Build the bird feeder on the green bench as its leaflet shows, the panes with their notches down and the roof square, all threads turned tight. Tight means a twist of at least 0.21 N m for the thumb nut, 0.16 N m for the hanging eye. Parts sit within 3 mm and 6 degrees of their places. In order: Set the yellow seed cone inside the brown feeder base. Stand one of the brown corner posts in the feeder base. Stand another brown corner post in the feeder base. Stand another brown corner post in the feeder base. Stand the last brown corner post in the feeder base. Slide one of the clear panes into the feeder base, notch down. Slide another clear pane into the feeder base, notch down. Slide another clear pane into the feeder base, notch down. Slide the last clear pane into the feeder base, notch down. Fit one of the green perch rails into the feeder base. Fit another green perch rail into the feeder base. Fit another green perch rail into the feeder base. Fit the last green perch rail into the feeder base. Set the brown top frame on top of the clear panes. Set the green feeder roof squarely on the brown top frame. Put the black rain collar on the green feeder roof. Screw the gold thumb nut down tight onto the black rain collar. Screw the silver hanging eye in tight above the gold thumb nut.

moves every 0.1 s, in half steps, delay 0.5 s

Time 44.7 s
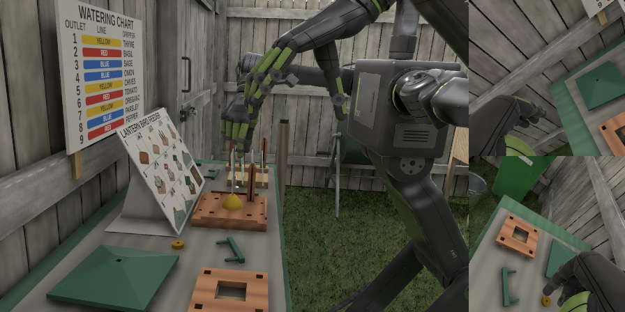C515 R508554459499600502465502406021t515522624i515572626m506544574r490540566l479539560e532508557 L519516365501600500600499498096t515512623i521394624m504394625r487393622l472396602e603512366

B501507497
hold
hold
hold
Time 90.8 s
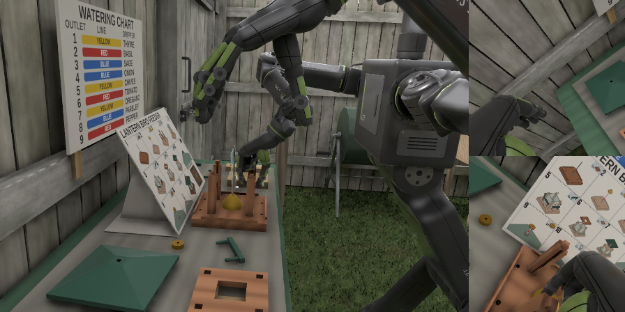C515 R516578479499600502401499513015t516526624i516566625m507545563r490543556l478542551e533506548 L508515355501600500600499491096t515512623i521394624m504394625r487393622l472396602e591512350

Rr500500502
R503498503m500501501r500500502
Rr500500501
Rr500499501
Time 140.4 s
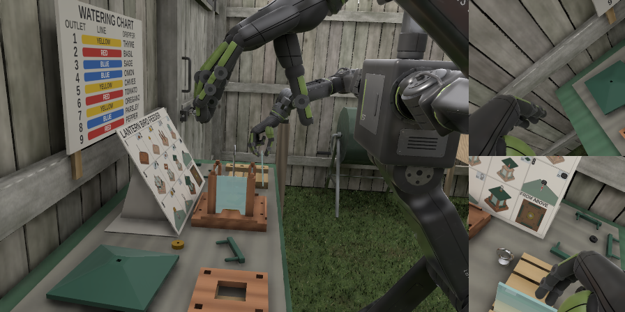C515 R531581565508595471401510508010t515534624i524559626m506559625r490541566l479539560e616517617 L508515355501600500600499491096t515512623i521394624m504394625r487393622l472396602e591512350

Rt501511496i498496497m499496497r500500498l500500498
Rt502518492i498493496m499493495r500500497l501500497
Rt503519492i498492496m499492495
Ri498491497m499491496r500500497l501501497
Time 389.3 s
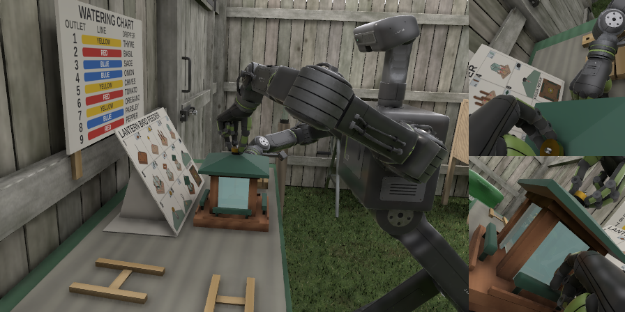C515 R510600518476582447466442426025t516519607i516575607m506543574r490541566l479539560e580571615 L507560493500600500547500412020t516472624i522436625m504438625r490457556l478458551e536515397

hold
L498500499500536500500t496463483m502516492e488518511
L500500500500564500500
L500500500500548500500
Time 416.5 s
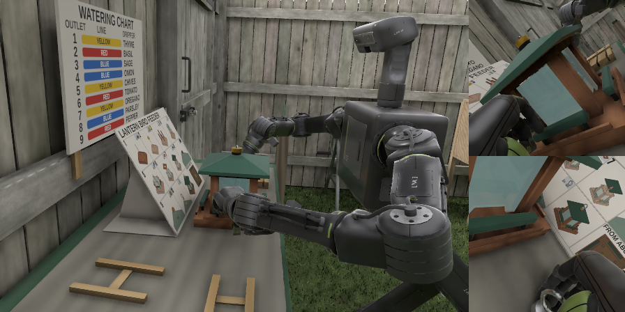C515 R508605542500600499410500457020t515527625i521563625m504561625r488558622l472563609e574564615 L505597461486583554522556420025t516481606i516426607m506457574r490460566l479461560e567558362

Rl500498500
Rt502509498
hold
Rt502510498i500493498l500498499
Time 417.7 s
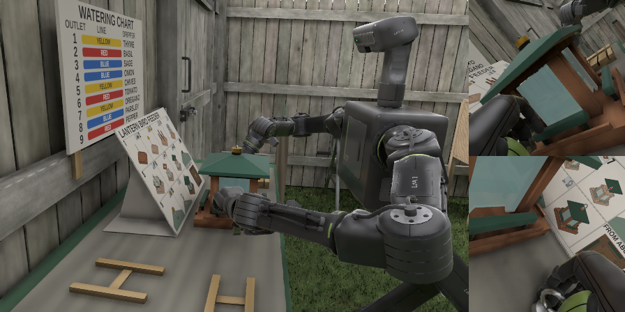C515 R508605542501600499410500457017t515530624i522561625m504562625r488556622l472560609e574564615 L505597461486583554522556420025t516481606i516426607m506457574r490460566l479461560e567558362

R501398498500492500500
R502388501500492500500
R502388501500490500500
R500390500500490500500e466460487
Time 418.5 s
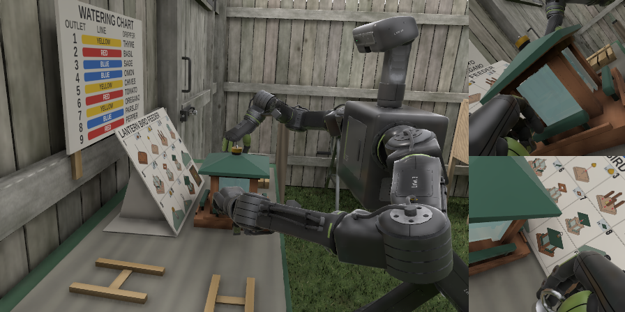C515 R508577542500600500413500450017t515530624i522561625m504562625r488556622l472561609e568556614 L505597461486583554522556420025t516481606i516426607m506457574r490460566l479461560e567558362

R502446470500464500500
R501464467500464500500
R500474466500462500500
R500482466500462500500
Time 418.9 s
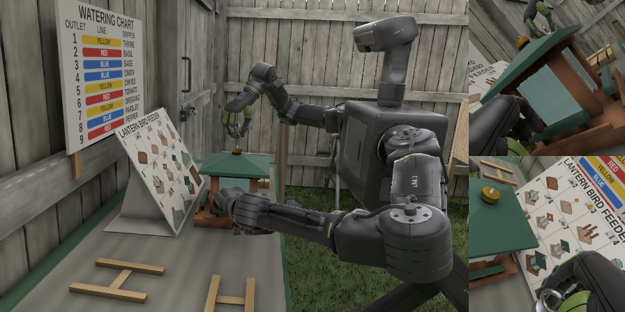C515 R508554540500600500420500440017t515530624i522561625m504562625r488556622l472561609e559548610 L505597461486583554522556420025t516481606i516426607m506457574r490460566l479461560e567558362

R501488467500464500500
R503492466500464500500
R501494464499462502500
R501496464500462500500
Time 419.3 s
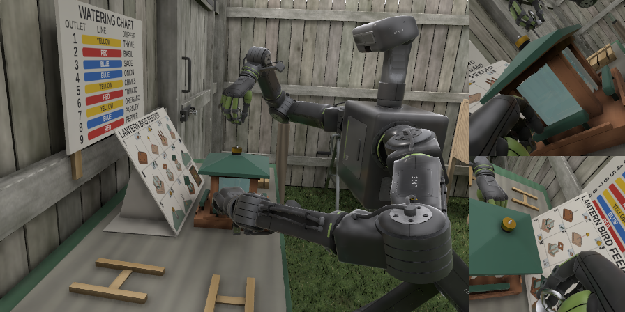C515 R508545533500600500440500420017t515530624i522562625m504562625r488556622l472561609e550545603 L505597461486583554522556420025t516481606i516426607m506457574r490460566l479461560e567558362

R501498464500462500500t503511497i499491497
R501498464500464500500
R501498467500464500500
R501498464500462500500
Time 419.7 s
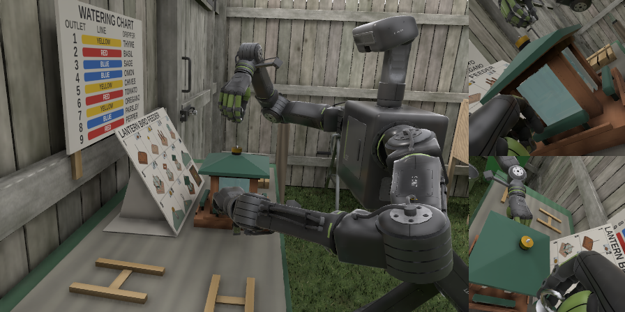C515 R508544526501600500462500408017t515530624i522562625m504562625r488556622l472561609e545545598 L505597461486583554522556420025t516481606i516426607m506457574r490460566l479461560e567558362

R501498464500462500500
R501498464499462502500
R503498466499462502500m500499500e479492456
R503498466500462500500e484476466
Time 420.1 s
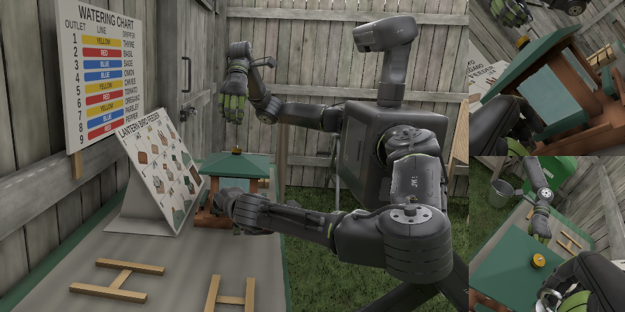C515 R507544517501600500493500400017t516530624i522561625m504562625r488556622l472561609e536545588 L505597461486583554522556420025t516481606i516426607m506457574r490460566l479461560e567558362

R501498467500464500500e484474463
R501498467500464500500e483480457
R503504466500462500500t501509498i499492498e485480456
R503502466500462500500t501508498i499493498e489476460
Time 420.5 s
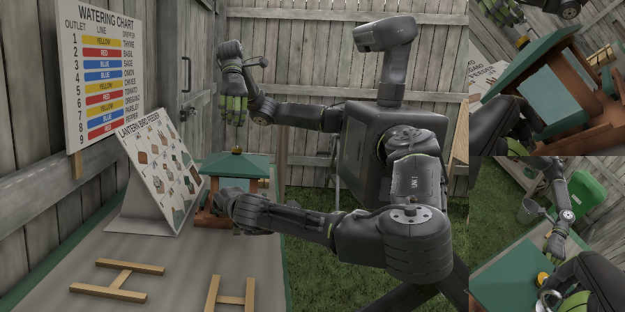C515 R507544510501600500519500402017t516530624i522561625m504562625r488556622l472561609e532545580 L505597460486583554522556420025t516481606i516426607m506457574r490460566l479461560e567558362

R501504467500462500500e491472458
R501508467499462502500t501509498i499492498e492468460
R501516467499464502500t501510497i499491497e494480461
R502524476500472500500t501511497e493498465
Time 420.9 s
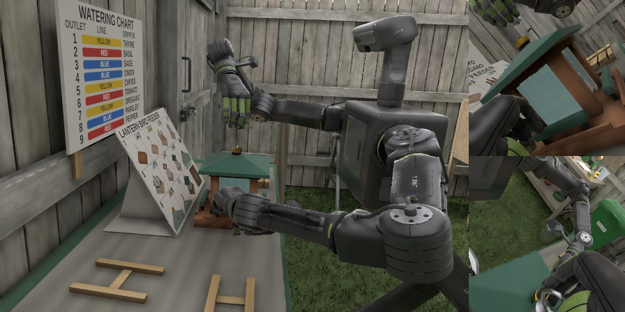C515 R507544502501600501549500413017t516530624i521562625m504562625r488556622l472561609e527539570 L505597460486583554522556420025t516481606i516426607m506457574r490460566l479461560e567558362

R502530486500478500500e495506478
R502522494e498506490
Rm500498499e498498496
L503496503
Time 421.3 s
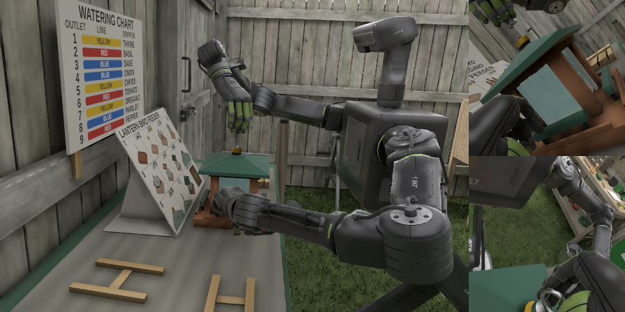C515 R507546494501600500571500430017t516530624i521562626m504562625r488556622l472561609e525533561 L505597460486583554522556420025t516481606i516426607m506457574r490460566l479461560e567558362

hold
hold
hold
R502498504500502500500 L503500521
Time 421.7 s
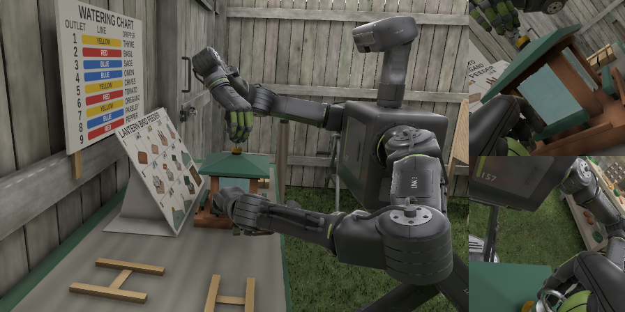C515 R507551492501600501578500437017t515530624i521562626m504563625r488556622l472561609e525534558 L505598460486583554522556420025t516481606i516426607m506457574r490460566l479461560e567558362

R502500504501506498500 L506504536
R502502504504508498500 L505506538
R502504504504506498500 L504510527500500500500
R505502504503506500500 L505514512
R505502504501508498500 L503516503
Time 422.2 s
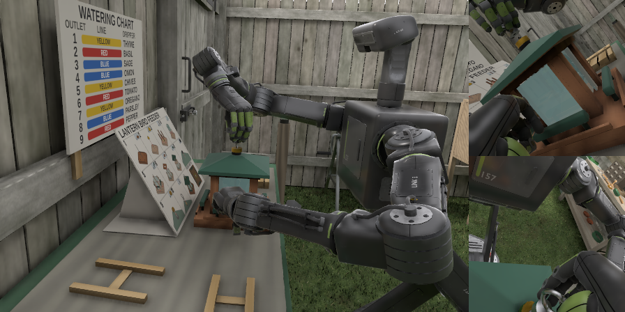C515 R507551492501600501578500437017t515530624i521562625m504562625r488556622l472561609e525534558 L505598462486583554522556420025t516481606i516426607m506457574r490460566l479461560e566558363

L501514498
L503520497
Li500503502
L501516498i500505502
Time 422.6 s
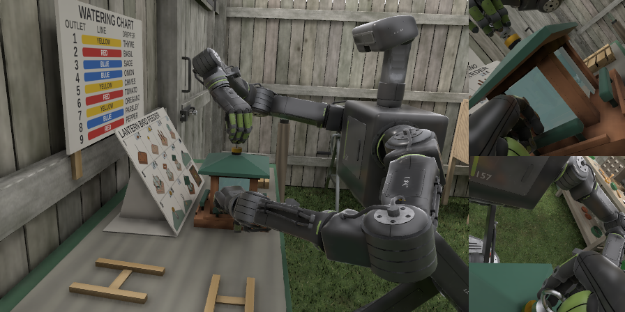C515 R507552492502600503574500433017t515530624i521562625m504562625r488556622l472561609e525534559 L506600468486583554522556420025t516481606i516425607m506457574r490460566l479461560e563560365

Li500507502
Li500508502
Li500509502
Li501509502
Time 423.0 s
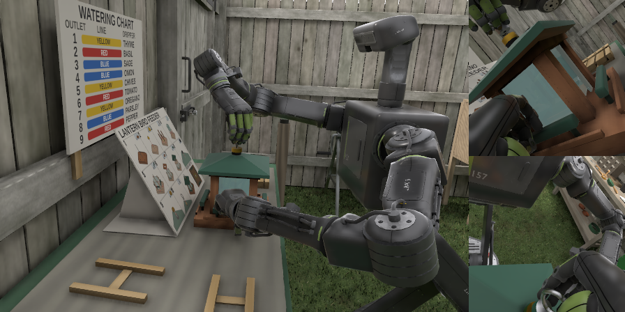C515 R507552492503600503573500431017t515530624i521562625m504562625r488556622l472561609e525535560 L506601467486582555522557421027t516481606i516421606m506457574r490460566l479461560e564562365

R500498503 Li501510502
R499498504 Li501510502
Li501511501
hold
Li501511501
hold
R500498500500498500500 Li501511500
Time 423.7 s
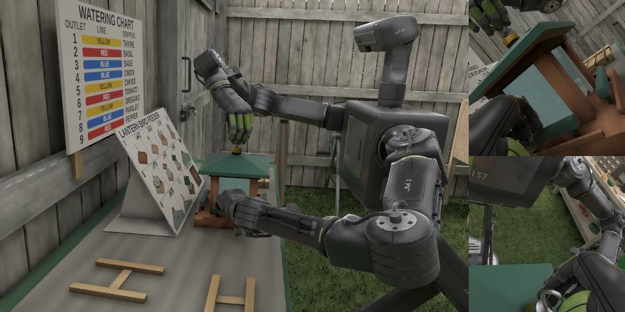C515 R507552493503600503573500431017t515530624i521562625m504562625r488556622l472561609e525535560 L506601467485582556522557421027t516481607i516422608m506457574r490460566l479461560e564562365

R500500500500496500500 Li501511500
R500500500498494499500 Li501512500
R500500500498494499500t501510498i500491497m501499500
R500498500498496499500 Li501512500
hold
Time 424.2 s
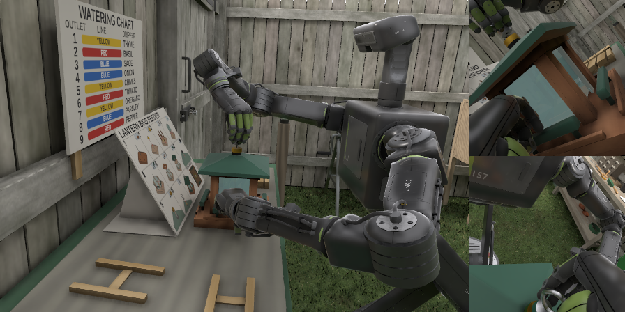C515 R507552493503600503573500431017t515530624i521562625m504562625r488556622l472561609e525535559 L506600467485582556522558421026t516481607i516424608m506457574r490460566l479461560e564562365

Li501512499
hold
hold
hold
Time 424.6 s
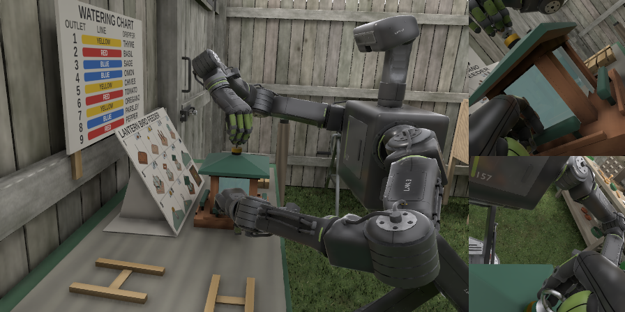C515 R507552492504600503576499434017t515529624i521561625m504563625r488556622l472561609e525535558 L506600467485582556522558421026t516481607i516424608m506457574r490460566l479461560e564562365

hold
Li501511500
R500500503497498500500
hold
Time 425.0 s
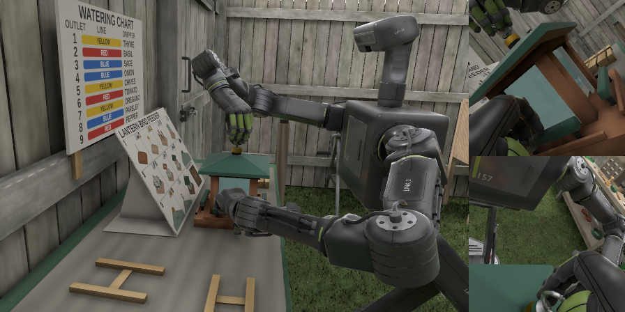C515 R507552492504600503576499435018t515529625i521561625m505563625r488556622l472561609e525535558 L506600467485582556522558421025t516481607i516425607m506457574r490460566l479461560e564562365

R499500502496498502500
hold
R502500501497500500500
R502504501t503511497
R502506501
hold
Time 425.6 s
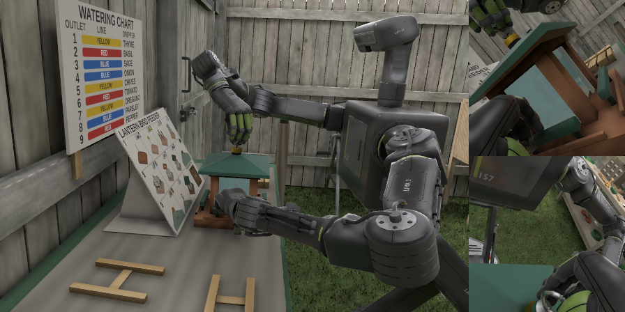C515 R507553492504600501576498435018t515529625i521561625m505563625r488556622l472561609e525536559 L506600467485582556522557421025t516481607i516425607m506457574r490460566l479461560e564562365

R500500503
hold
hold
R502498501500522500500t503514496i499488496m500497499
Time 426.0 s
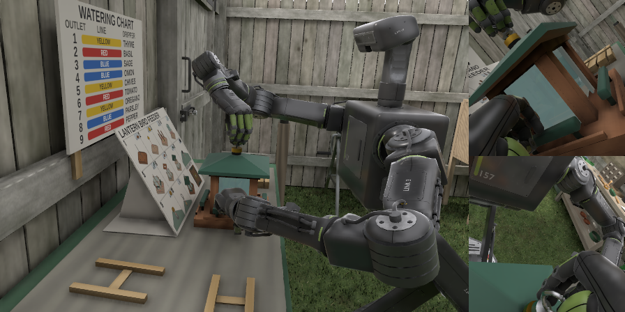C515 R507553492503600499577497436017t515529625i521561625m505563625r488556622l472561609e525536559 L506600467485582556522557421025t516481607i516425607m506457574r490460566l479461560e564562365

R500498500500548500500t503515496m500496499
R502498501500574500500t503516495i499487496r500499500e522500573
R502498501500590500500
R500498500497598500500
R500498500497600500500e539476575
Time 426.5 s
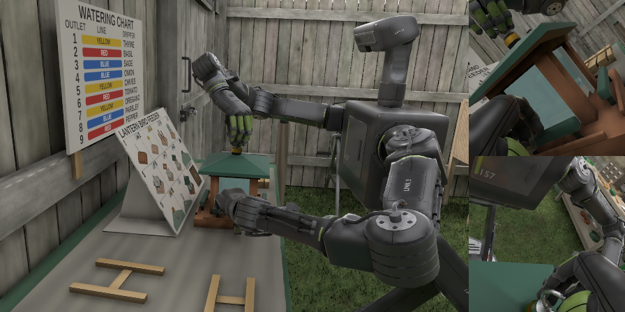C515 R507554492503600500572498431017t515530624i521561625m505563625r488556622l472561609e525537561 L506600467485582556522557421025t516481607i516425607m506457574r490460566l479461560e564562365

R500498500498600499500
R500496500498600499500
R500496497498598499500
R500498497500596500500
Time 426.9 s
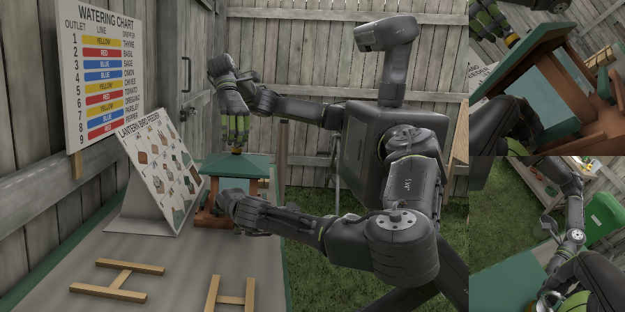C515 R507554492502600498518498402017t515530624i521561626m505563626r488556622l472561609e531536577 L506600467485582556522557421025t516481607i516425607m506457574r490460566l479461560e564562365

R500498497500598500500
R500498497500600500500e499432455
R498498499501600498500t505515496m500495498
R498498499501600498500
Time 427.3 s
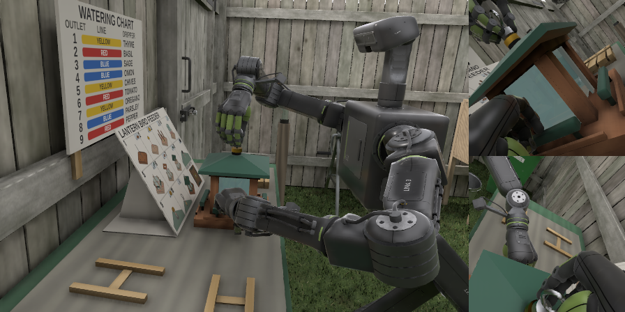C515 R507554492500600497454498411016t515531624i521561626m505563626r488556622l472561609e536530585 L506600467485582556522557421025t516481607i516425607m506457574r490460566l479461560e564562365

R498500499501602498500e492444407
R500500500501602498500e501440402
R500500500501602498500e516432396
R500502500503600497500e529430394
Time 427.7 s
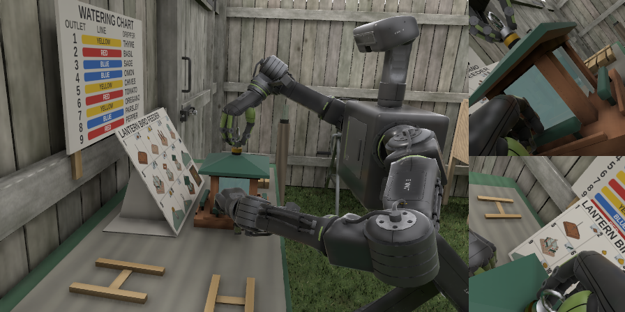C515 R507554492498600498403497474016t515531624i521561626m504563626r488556622l472561609e537514576 L506600467485582555522557421025t516481607i516425607m506457574r490460566l479461560e563562365

R500502500503602497500e533442392
R499502502501602498500
R499502502500602497500e484524429
R500502503500600497500e487524434
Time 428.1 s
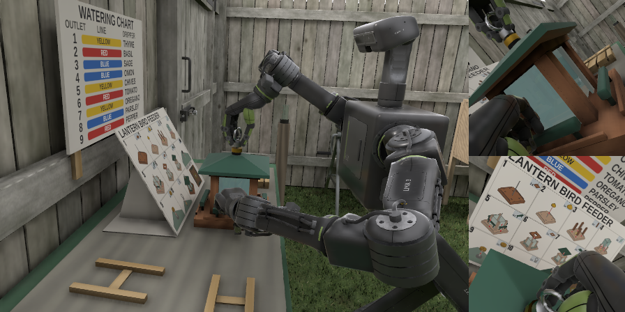C515 R506554492497600500412497547016t515530624i521561626m504562625r488556622l472561609e537501557 L506600467485582555522557421025t516481607i516425607m506457574r490460566l479461560e563562365

R500502503500584497500e508502441
R502502501501564498500e515494450 Li501511499
R502502501500536497500
R500502500500512497500
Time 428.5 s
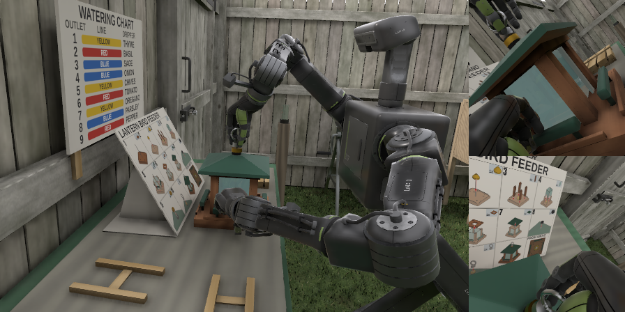C515 R506554492497600502469497595016t515530624i521561626m504562625r488556622l472561609e540496538 L506600467485582556522557421025t516481607i516425608m506457574r490460566l479461560e563562365

R500502500
hold
Rt503513496i499489496m500497499
Rt501505499i500496499m500499500
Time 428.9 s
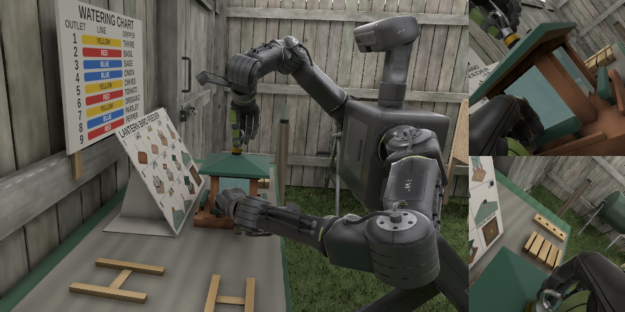C515 R506554492498600504516497599016t516530625i521561626m504562625r488556622l472561609e542496528 L506600467485582556522557421025t516481607i516425607m506457574r490460566l479461560e563562365

Rt500499500i500501500m500501500r500501500l500501500 Li501510500
Rt500497500i500503500m500503500r500503500l500503500
Rt500496500i500505500m500505500r500506500l500505500
Rt500490500i500513500m500511500r500516500l499513500
Rt500493500i500510500m500508500l500511500
Ri500505500r500510500
hold
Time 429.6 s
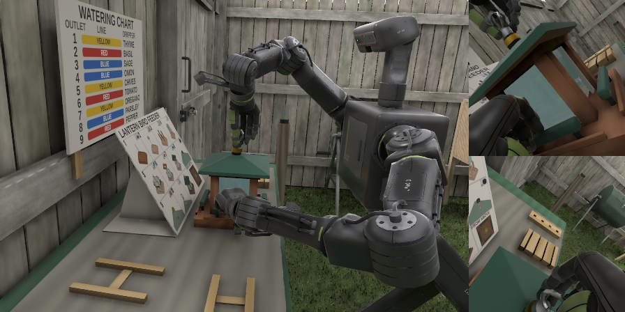C515 R506554492499600504517497598019t515528625i521562626m504563625r488556622l472562609e541496528 L506600467485582555522557421025t516481607i516426607m506457574r490460566l479461560e563562365

Rl500501500
Rt500501500
R500500503498498499500t500501500
R500500503495494496500
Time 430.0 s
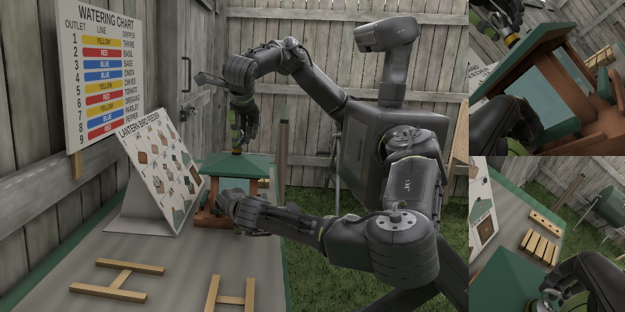C515 R506554492499600503517497599037t515521625i521573626m504572625r488570622l472573609e541496528 L506600467485582555522557421025t516481607i516425607m506457574r490460566l479461560e563562365

R500500503495476496500e493502520
R499500502498454499500e486508532
R499500502500430500500e488506545 Li501509500
R500498500499410502500e511480549
R501498498499402502500e525466555
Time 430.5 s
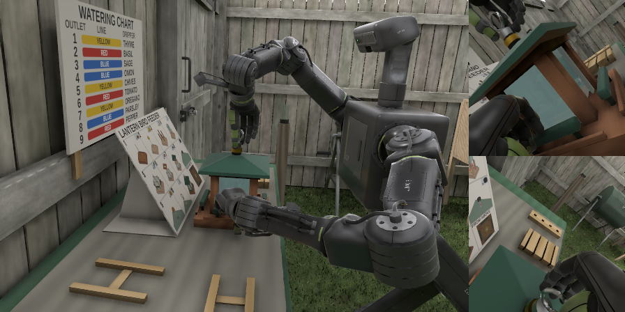C515 R506554492500600503515497599038t515520625i521573626m504573625r488573622l472575609e541496529 L506600467485582555522557421025t516481607i516425607m506457574r490460566l479461560e563562365

R503496500500400503500
R501498498500400500500
R500498500500400500500
R502498501499402502500
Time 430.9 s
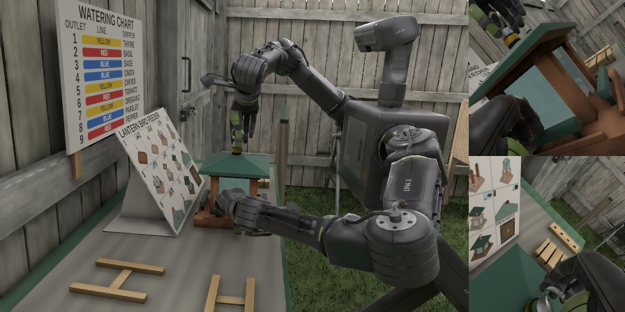C515 R506554492501600502483499599038t515521625i521573626m504573625r488573622l472575609e539497535 L506600467485582556522557421025t516481607i516425607m506457574r490460566l479461560e563562365

R502498501499402502500
R502498501499400502500
R500500503500400500500
R500500503500400500500e500562581
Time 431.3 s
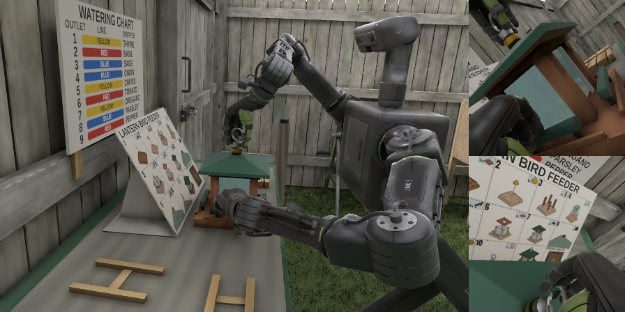C515 R506554492500600502420499561038t515521625i521573626m504573625r488573622l472575609e542493550 L506600467485582555522557421025t516481607i516425607m506457574r490460566l479461560e563562365

R500500503499400502500
R499498504499404502500 Li501509501
R497500503500406500500e478580523
R497500503500406500500
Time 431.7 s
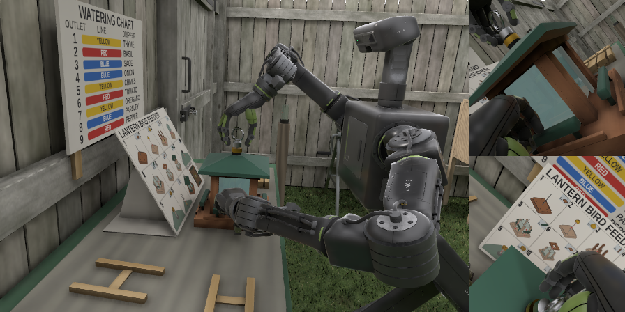C515 R507554491499600501400499490038t515521625i521573626m504573625r488573622l472575609e542501570 L506600467485582555522557421025t516481607i516425607m506457574r490460566l479461560e564562365

R497502503501406498500
R499502502500404500500
R499502502500400500500t500503500i500496500m500497500r500497500l500497500
R499502502500400500500t500506500i500493500m500495500r500495500l500494500
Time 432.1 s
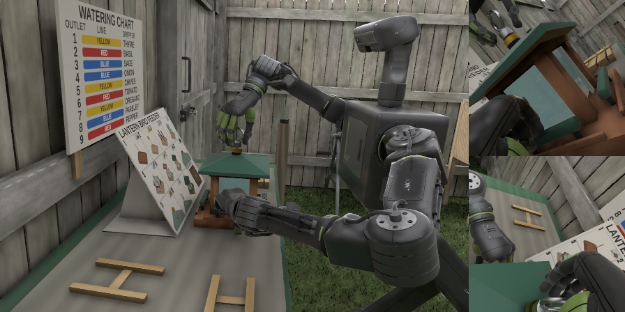C515 R507554492498600500441499419038t515521625i521573626m504573625r488573622l472575609e540519585 L506600467485582555522557421025t516481607i516425607m506457574r490460566l479461560e564562365

R499500502502400501500i500493500m500495500r500495500
R500500500502414501500t499505500i500493500m500495500r500495500l500495500
R500500500502432501500t499505500i500493500m500495500r500495500l500495500e483496439
R500500503502458501500t500505500i500493500m500495500r500495500l500495500
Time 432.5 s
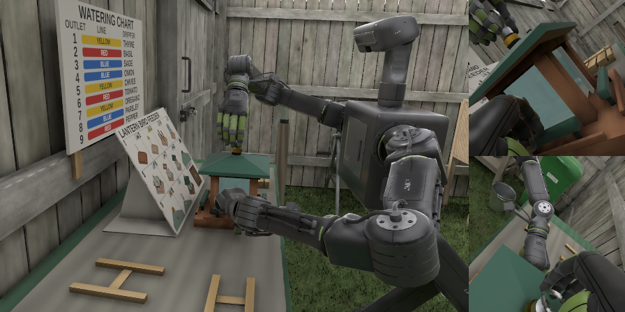C515 R507554492499600499500499400038t515521625i521573626m504573625r488573622l472575609e534529581 L506600467485582555522557421025t516481607i516425607m506457574r490460566l479461560e564562365

R500500503t500500499i500493500m500495500r500495500l500495500
Rt500499499i500498499m500495500r500495500l500495500
Rm500497500r500494500l500495500
R499500502t500509499i499493498m500500499r500492500l500493500
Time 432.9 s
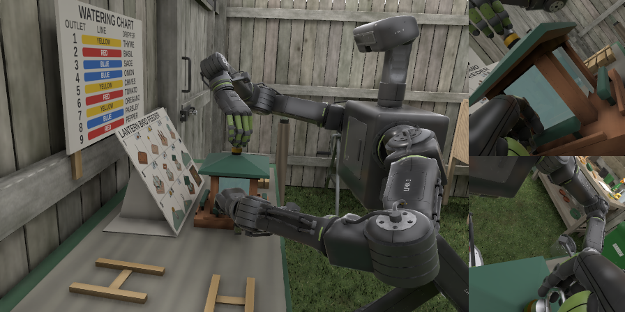C515 R507554492500600498570498428023t515527625i521564626m504566625r488567622l472568609e526534563 L506600467485582556522557421025t516481607i516425607m506457574r490460566l479461560e564561365

R499500502500500500500t501515497i499489497m500499498
Rm500498498
Rm500497499
R500498500500516500500i499489497
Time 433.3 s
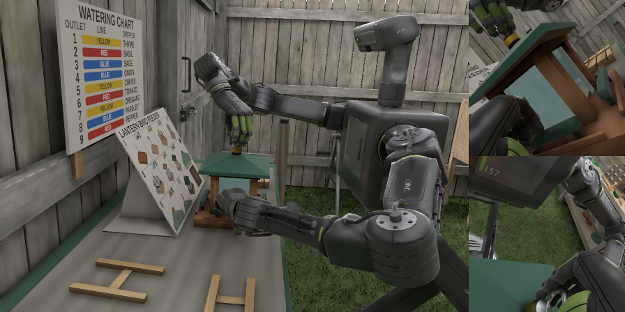C515 R507554492500600498578499438019t515526624i522561626m504561626r488560622l472562609e525534561 L506600467485582556522557421025t516481607i516425608m506457574r490460566l479461560e564561365

R500498500500540500500t500513497 Li501510500
R500498500500566500500t500514496m500497499
R498498499498586499500t502515495i499489496e528490576
R498498499498596499500t503517495i499488496m500496498
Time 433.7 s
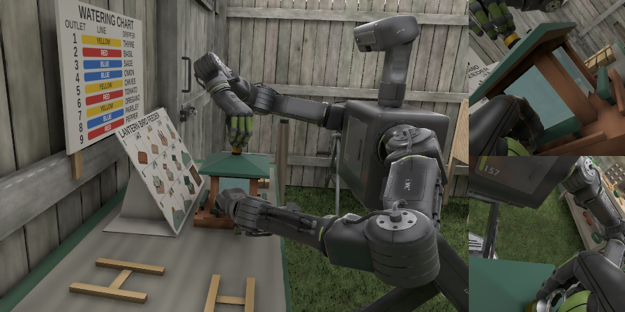C515 R507554492500600499578499438017t516529624i522560626m504562625r488553622l472556609e525534561 L506600467485582556522557421025t516481607i516425608m506457574r490460566l479461560e564562365

R498498499498600499500t503518495m500495498
R498498499498600499500t503517495i498487495e539460556
R498496499497596500500
R498496499498594499500
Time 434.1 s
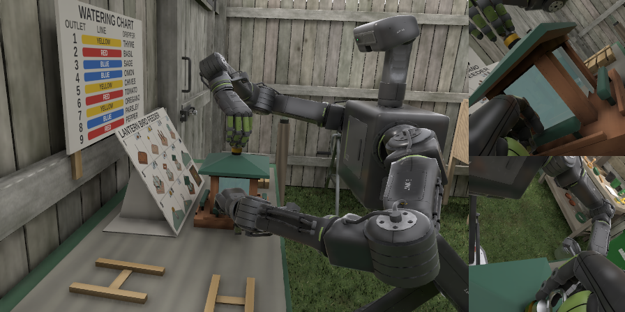C515 R507555492500600499551500414016t514529624i522559627m504562625r488553622l472556609e529533573 L506600467485582556522557421025t516481607i516425607m506457574r490460566l479461560e564562365

R497498500498596499500
R497498500498596499500e518430479
R498498499498598499500
R497498500500600497500
